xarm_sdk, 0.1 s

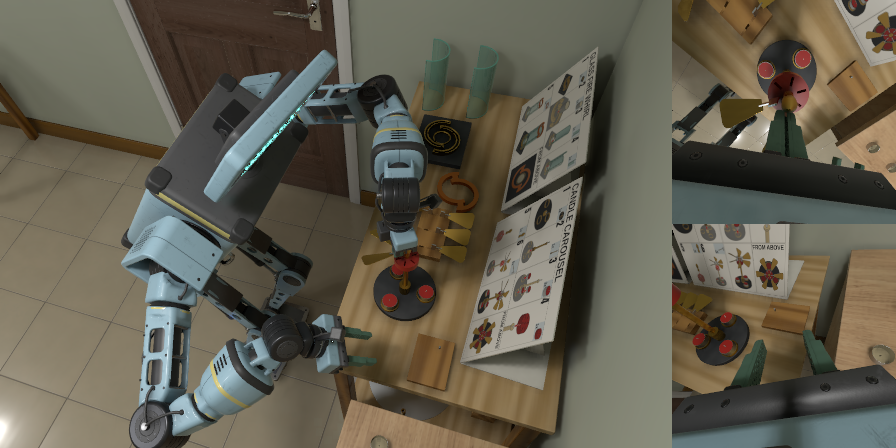R 524 -249 154, 70 40 -60, 50 -87 0, 49. L 518 -33 221, -1 0 -100, 58 -81 0, 2. Base. Camera 706 -661 1311, -26 49 -83, 92 37 -7
right.set_servo_cartesian([523.7, -249.3, 154.2, 179.6, -53.4, 30.0])
right.set_gripper_position(380)
left.set_servo_cartesian([518.1, -32.8, 220.7, -179.9, 0.3, 35.7])
left.set_gripper_position(15)
base.move(0.0, 0.0, 0.0)

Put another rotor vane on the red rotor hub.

right.set_servo_cartesian([523.7, -249.2, 154.2, 179.6, -53.4, 30.0])
left.set_servo_cartesian([517.9, -33.5, 218.7, -179.8, 0.3, 35.7])
left.set_gripper_position(0)
